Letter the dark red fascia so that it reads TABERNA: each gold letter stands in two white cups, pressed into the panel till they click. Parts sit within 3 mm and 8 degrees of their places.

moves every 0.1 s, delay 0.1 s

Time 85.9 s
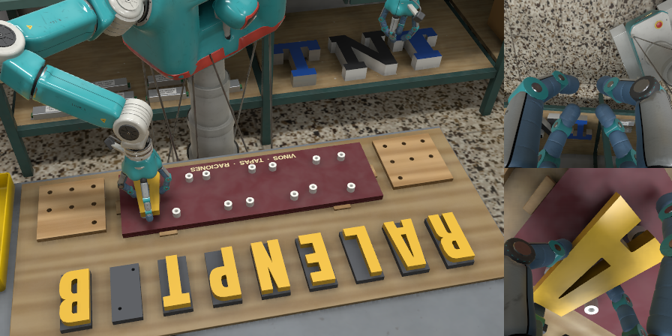C547 R441766482502600499598499520045t500473622i576500621m500531623r424500621e376681497 L591733590501600500450500413026t500520623i520500623m500480623r481500623e602684661

hold
R500502501
hold
hold
R500500500t500519492m500469486
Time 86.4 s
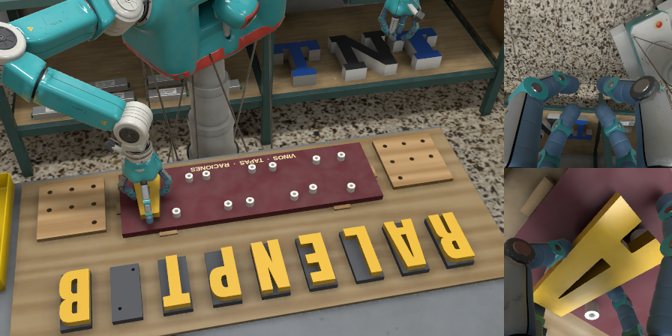C547 R441767482502600499598499520045t500473622i576500621m500531622r424500621e376681497 L591733590501600500450500413026t500520623i520500623m500480623r481500623e602684661

R500498500t500501500m500499500
Rt500499500m500501500
Rt500498500m500502500
Rt500497500m500503500
R499497501
R499489501t500498500
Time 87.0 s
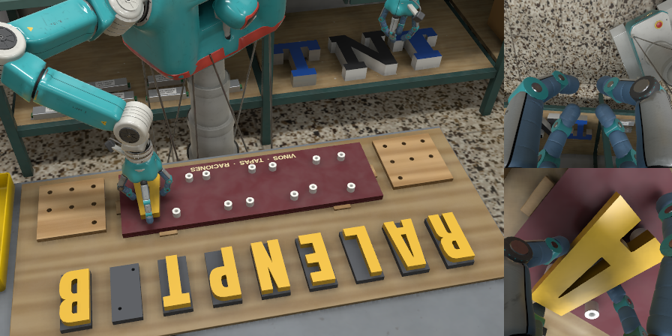C547 R441767482502600499598499520053t500469622i576500621m500535623r424500621e376681497 L591733590500600500450500413026t500520623i520500623m500480623r481500623e602684661

R499480499t500496500i508500496m500502500r492500496
R497476492t500495500i512500494m500502500r488500494
R492477483i515500491r488500493
R486485469i512500492r489500492
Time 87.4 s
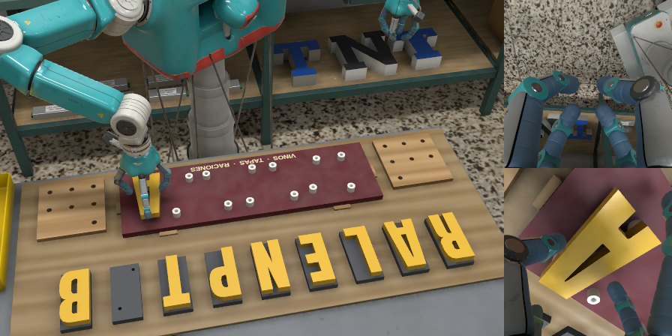C547 R440759479502600499598499520059t500464622i585500617m500537623r416500617e374677500 L591733590501600500450500413026t500520623i520500623m500480623r481500623e602684661

R481493458t500498501i509500493m500501500r491500493
R479499453r493500494
R478501452500500501500r495500496
R478501452i502500498
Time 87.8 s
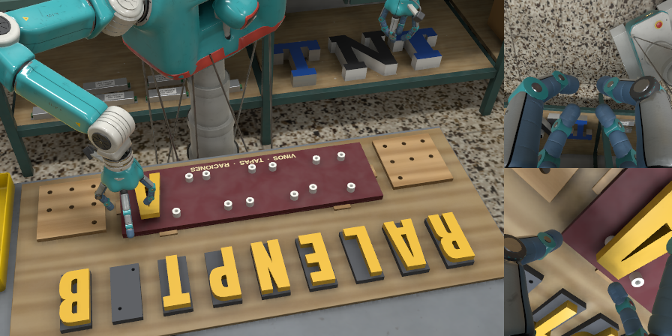C547 R432756461502600499598499520063t500462623i595500610m500538623r406500610e375678499 L591733590501600500450500413026t500520623i520500623m500480623r481500623e602684661

R479501452
R479501453500500500500e514511487
R478501453
R479500452
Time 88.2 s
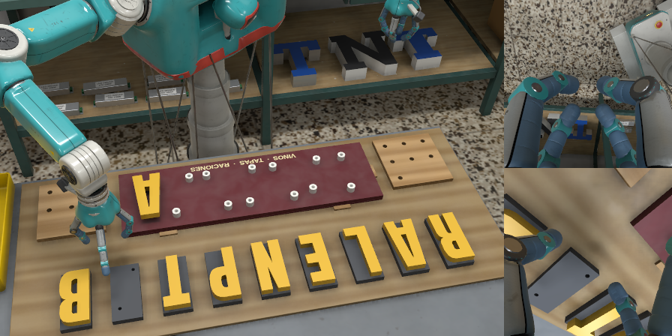C547 R423757439501600500598499520063t500462623i595500610m500538623r404500608e381683494 L591733590501600500450500413026t500520623i520500623m500480623r481500623e602684661

R479501452499500501500
R481500457
R484500466
R491499481
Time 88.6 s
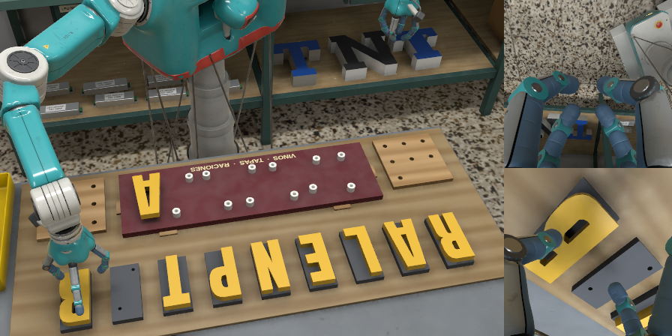C547 R415758420501600500598499520063t500462623i595500610m500538623r404500608e392692486 L591733590501600500450500413026t500520623i520500623m500480623r481500623e602684661

hold
R498498500
hold
hold
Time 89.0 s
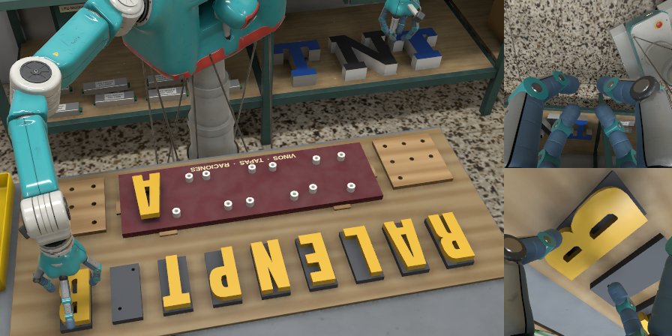C547 R413758416500600500598500520063t500462623i595500610m500538623r404500608e394693486 L591733590501600500450500413026t500520623i520500623m500480623r481500623e602684661

hold
hold
R499499500
hold
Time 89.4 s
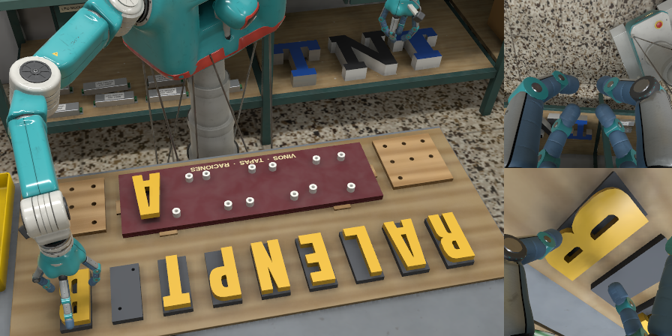C547 R413758416500600499598500520063t500462623i595500610m500538623r404500608e394693486 L591733590500600500450500413026t500520623i520500623m500480623r481500623e602684661

hold
R500499501
hold
R499508501
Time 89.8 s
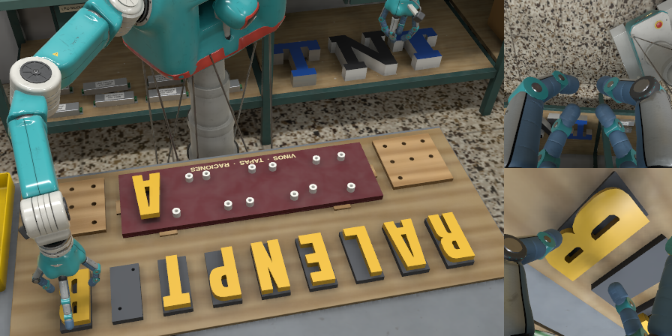C547 R413758416500600499598500520063t500462623i595500610m500538623r404500608e394693486 L591733590500600500450500413026t500520623i520500623m500480623r481500623e602684661

R499525500501501500500
R499531500t500505500m500495500
R499524500
R499512501t500505500
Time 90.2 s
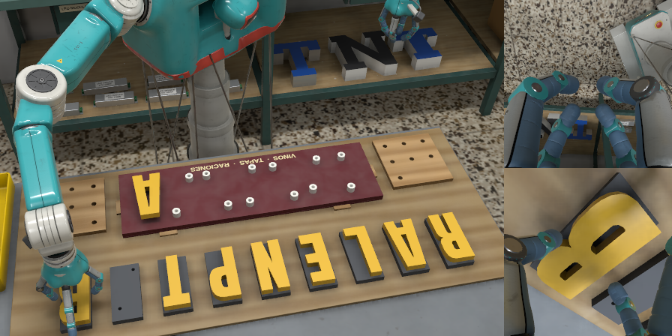C547 R413769416500600501598500519059t500464623i595500610m500536623r404500608e397700485 L591733590500600500450500413026t500520623i520500623m500480623r481500623e602684661

Rt500506500m500495500
Rt500505500m500496500
Rt500506500m500496500
Rt500501500m500495500
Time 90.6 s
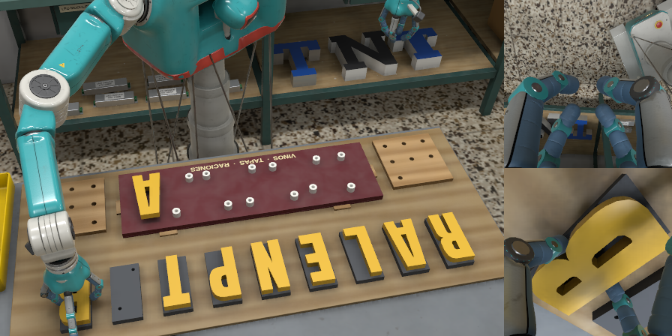C547 R413771416500600500598500519049t500469624i595500610m500531623r404500608e397700485 L591733590500600500450500413026t500520623i520500623m500480623r481500623e602684661

Rt500510496i501500499m500487496r502500502
Rt500524489i499500501m500469485r505500504
Rt500536478i496500503m500455468r505500504
R499493500t500531481i495500504r505500504
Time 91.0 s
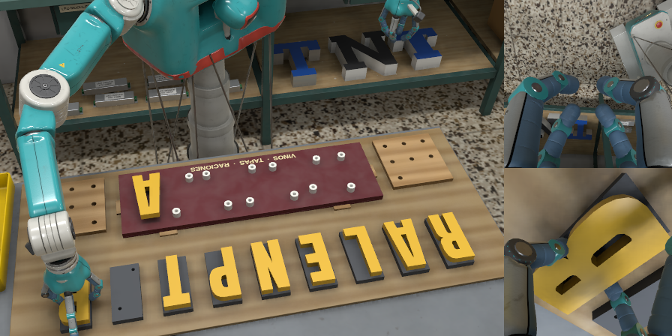C547 R413771416500600500598500519041t500474622i594500611m500529622r406500611e397700485 L591733590500600500450500413026t500520623i520500623m500480623r481500623e602684661

R499484500t500531480i495500504m500455466r505500504
R500474501i495500504m500454465r505500504
R503467503t500532480i495500504m500454464r506500504
R514470511t500532479i497500502m500453463r506500504e490478504 Le500500501
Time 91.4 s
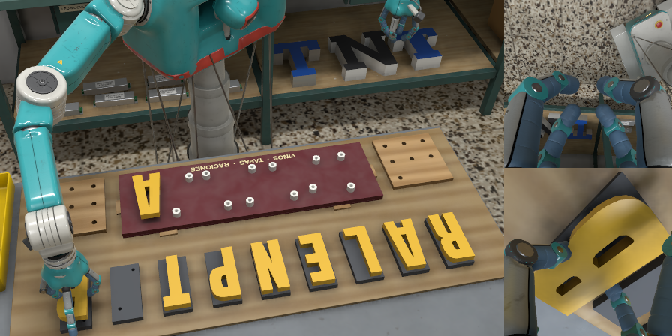C547 R413763416500600500598500519040t500475621i588500615m500528622r412500615e394695486 L591733590501600500450500413026t500520623i520500623m500480623r481500623e602684661

R529480522t500533478i498500501m500453462r506500504
R539489530r506500503
R543495533i497500502r505500503
R545498533i496500502
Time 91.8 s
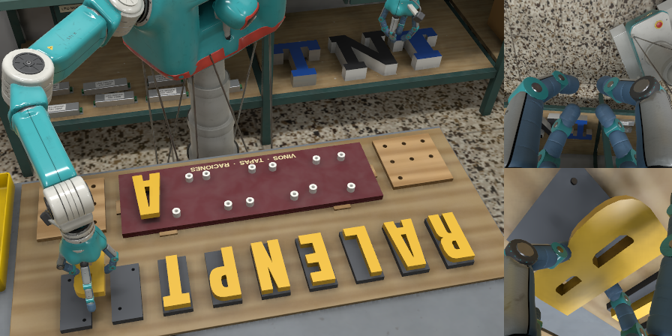C547 R427756426500600500598500519039t500475621i585500617m500528622r419500619e390688488 L591733590500600500450500413026t500520623i520500623m500480623r481500623e602684661

R545499533r504500502
R545499533r502500501
R544499533i497500502e511500495
R544499533i496500502r501500500e514500494
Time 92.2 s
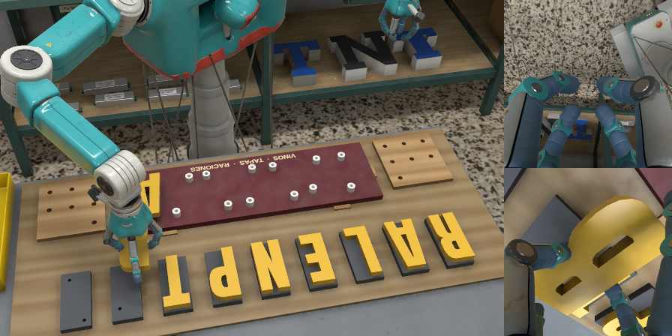C547 R447756441500600500598500519039t500475621i581500619m500528622r422500621e392688487 L591733590501600500450500413026t500520623i520500623m500480623r481500623e602684661

R545499533e519503492
R544498533i499500500r501500500e521504492
R544498533i499500500m500453461r501500501
R544499533i498500501
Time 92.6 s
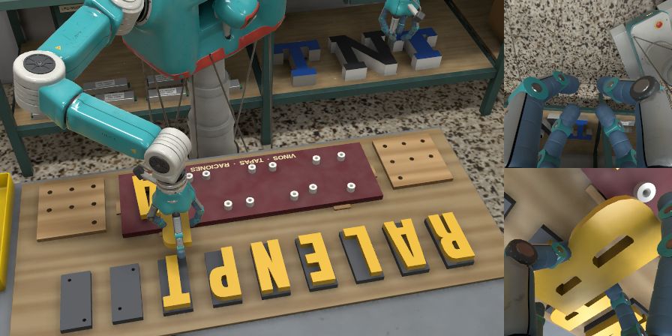C547 R466756456500600500598500519039t500475621i577500621m500528622r424500621e402689483 L591733590500600500450500413026t500520623i520500623m500480623r481500623e602684661

R544499533
R544498532
R544498532i499500500r499500499
R545499533e540506497
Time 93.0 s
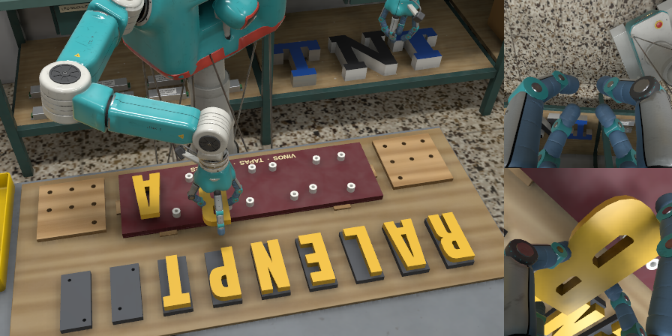C547 R486756471500600500598500519039t500475621i575500622m500528622r424500622e416693481 L591733590501600500450500413026t500520623i520500623m500480623r481500623e602684661

R545500533e543504499 Le500501500
R544499533r501500500
R543500533
R541498530
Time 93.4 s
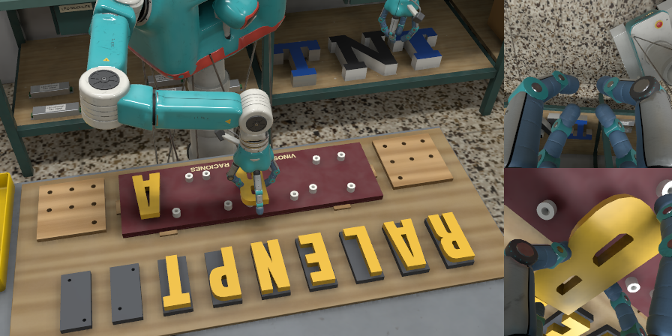C547 R506757485500600501598500519039t500475621i575500622m500528622r424500622e436696481 L591733590500600500450500413026t500520623i520500623m500480623r481500623e602684661

R535499527
R525499519
R510499509499499500500
R501498502
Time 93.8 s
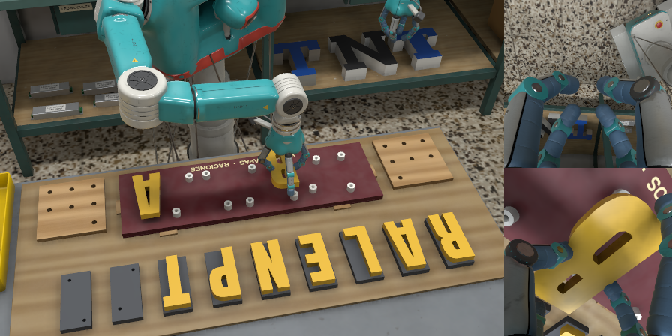C547 R519757495500600501598500519039t500475621i575500622m500528622r425500622e447697484 L592733590500600500450500413026t500520623i520500623m500480623r481500623e602684661

hold
hold
R499508501503500499500
R499516501505500498500
